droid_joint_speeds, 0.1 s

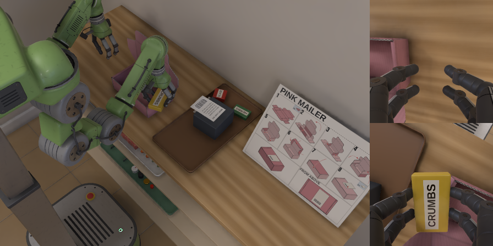R joints -13 -14 62 70 108 161 6, 466 -109 973, 0 -1 -100, -43 90 -1, 49, tips 18 -32 146, 18 33 146, -18 33 146, -18 -33 146. L joints 11 -12 60 69 116 165 9, 479 234 976, 0 -17 -98, 0 98 -17, 38, tips 18 27 147, 18 -27 146, -18 -27 146, -18 27 147. Torso joints 781. Base. Camera -137 -885 2110, 42 44 -80, 72 -69 0

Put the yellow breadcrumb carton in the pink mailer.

[-0.44, 0.76, -0.78, 0.06, -0.11, 0.11, 1.22, 0.72, 0.000, 0.000, 0.000, 0.000, 0.000, 0.000, 0.000, 0.000, 0.000, 0.000, 0.000, 0.000, 0.00, 0.00, 0.00, 0.00, 0.00, 0.00, 0.00, 0.70, 0.000, 0.000, 0.000, 0.000, 0.000, 0.000, 0.000, 0.000, 0.000, 0.000, 0.000, 0.000, 0.000, 0.000, 0.000, 0.00]
